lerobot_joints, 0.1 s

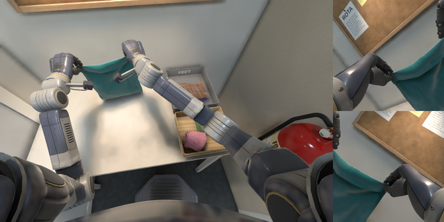R joints -10 50 -47 72 -16 -37 49, 641 176 1121, 64 34 -69, 61 33 72, 0, tips 16 38 124, 22 54 127, 4 52 127, -13 47 122, -28 49 109. L joints 60 20 -39 110 21 -42 -5, 571 374 1120, 71 13 -69, -68 -13 -72, 0, tips 15 -38 125, 21 -53 126, 4 -51 127, -13 -47 122, -28 -49 109. Torso joints 661. Base. Head 0 58. Camera 103 1 1508, 53 0 -85, 0 -100 0
{"right_j1.pos": -9.7, "right_j2.pos": 49.7, "right_j3.pos": -46.9, "right_j4.pos": 72.4, "right_j5.pos": -16.1, "right_j6.pos": -36.9, "right_j7.pos": 49.0, "right_grip.pos": 0, "right_thumb_x.pos": 16.1, "right_thumb_y.pos": 38.2, "right_thumb_z.pos": 124.5, "right_index_x.pos": 22.2, "right_index_y.pos": 53.8, "right_index_z.pos": 126.7, "right_middle_x.pos": 3.9, "right_middle_y.pos": 51.6, "right_middle_z.pos": 126.6, "right_ring_x.pos": -12.7, "right_ring_y.pos": 46.7, "right_ring_z.pos": 121.5, "right_little_x.pos": -27.6, "right_little_y.pos": 49.3, "right_little_z.pos": 109.2, "left_j1.pos": 60.3, "left_j2.pos": 20.1, "left_j3.pos": -38.7, "left_j4.pos": 110.2, "left_j5.pos": 21.3, "left_j6.pos": -42.0, "left_j7.pos": -4.8, "left_grip.pos": 0, "left_thumb_x.pos": 14.8, "left_thumb_y.pos": -38.0, "left_thumb_z.pos": 124.7, "left_index_x.pos": 21.2, "left_index_y.pos": -53.4, "left_index_z.pos": 126.4, "left_middle_x.pos": 4.3, "left_middle_y.pos": -50.8, "left_middle_z.pos": 126.9, "left_ring_x.pos": -12.9, "left_ring_y.pos": -46.6, "left_ring_z.pos": 121.9, "left_little_x.pos": -27.8, "left_little_y.pos": -48.8, "left_little_z.pos": 109.3, "t1.pos": 661.2, "forward.pos": 0.0, "left.pos": 0.0, "turn_left.pos": 0.0, "pan.pos": -0.1, "tilt.pos": 58.0}

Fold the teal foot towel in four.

{"right_j1.pos": -8.6, "right_j2.pos": 47.2, "right_j3.pos": -47.6, "right_j4.pos": 75.5, "right_j5.pos": -15.5, "right_j6.pos": -38.9, "right_j7.pos": 47.9, "right_grip.pos": 0, "right_thumb_x.pos": 16.5, "right_thumb_y.pos": 57.1, "right_thumb_z.pos": 117.0, "right_index_x.pos": 20.4, "right_index_y.pos": 40.4, "right_index_z.pos": 121.5, "right_middle_x.pos": 4.6, "right_middle_y.pos": 44.2, "right_middle_z.pos": 122.8, "right_ring_x.pos": -12.7, "right_ring_y.pos": 47.4, "right_ring_z.pos": 121.5, "right_little_x.pos": -27.6, "right_little_y.pos": 50.1, "right_little_z.pos": 109.1, "left_j1.pos": 62.2, "left_j2.pos": 16.3, "left_j3.pos": -39.3, "left_j4.pos": 112.6, "left_j5.pos": 21.8, "left_j6.pos": -43.3, "left_j7.pos": -7.9, "left_grip.pos": 0, "left_thumb_x.pos": 16.9, "left_thumb_y.pos": -57.5, "left_thumb_z.pos": 117.4, "left_index_x.pos": 20.1, "left_index_y.pos": -39.7, "left_index_z.pos": 121.1, "left_middle_x.pos": 4.8, "left_middle_y.pos": -42.4, "left_middle_z.pos": 122.5, "left_ring_x.pos": -12.9, "left_ring_y.pos": -46.5, "left_ring_z.pos": 121.9, "left_little_x.pos": -27.6, "left_little_y.pos": -49.5, "left_little_z.pos": 109.3, "t1.pos": 661.2, "forward.pos": 0.0, "left.pos": -0.1, "turn_left.pos": 0.0, "pan.pos": -0.1, "tilt.pos": 58.0}
